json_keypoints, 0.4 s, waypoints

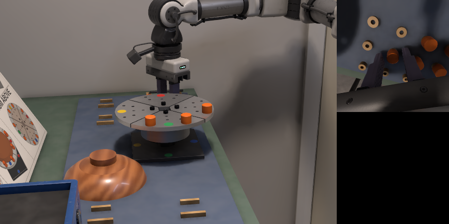R 664 -197 34, 0 0 -100, 66 -75 0, 32. Camera 589 959 446, 6 -94 -35, -100 -6 -3
{"arm": {"points": [663.7, -196.8, 154.1, 646.6, -176.9, 34.1, 681.4, -216.1, 34.1]}}

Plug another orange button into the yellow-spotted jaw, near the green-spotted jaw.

{"arm": {"points": [663.6, -196.9, 154.2, 654.1, -185.7, 34.2, 673.7, -207.7, 34.2]}}
